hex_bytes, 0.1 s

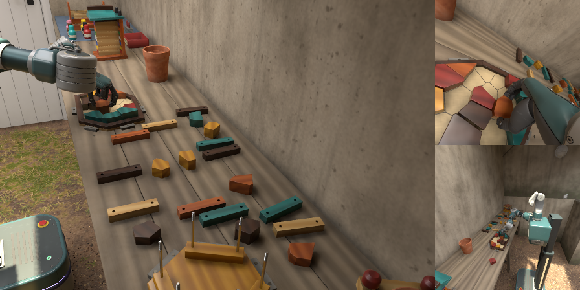R -390 575 1192, -1 100 0, 99 1 10, 45, tips 15 15 124, 24 75 125, 6 76 125, -10 43 56, -22 42 51. Base. Camera 625, 3 52 85, 100 -5 0

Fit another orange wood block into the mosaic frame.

80280181D800800800AE380C7FF802800800800800800800800800800800800800800800800
